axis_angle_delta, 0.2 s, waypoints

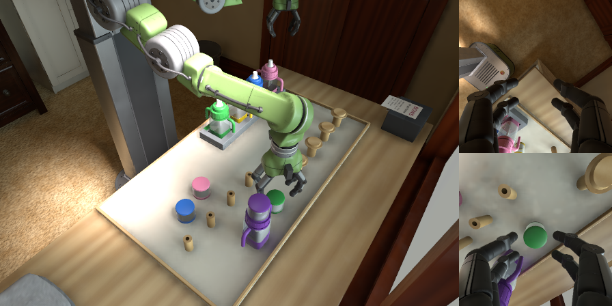R 654 -146 85, 0 0 -100, 63 77 0, 57, tips 18 -36 146, 18 36 146, -18 36 146, -18 -37 146. L 264 482 158, 0 0 -100, 69 72 0, 57, tips 18 37 147, 18 -36 147, -18 -37 146, -18 37 147. Base. Camera 883 -626 760, -43 54 -72, 78 62 0

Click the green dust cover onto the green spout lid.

right position: 0.0 0.1 -0.2; rotation: -0.41 -0.89 0.22 0.1; gripper: 5.8; thumb: 0.0 -0.1 0.0; index: 0.0 0.0 0.0; middle: 0.0 0.0 0.0; ring: 0.0 0.0 0.0
left position: 0.0 0.0 -0.2; index: 0.0 0.0 0.0; middle: 0.0 0.0 0.0; ring: 0.0 0.0 0.0
base: 0.0 0.0 0.0
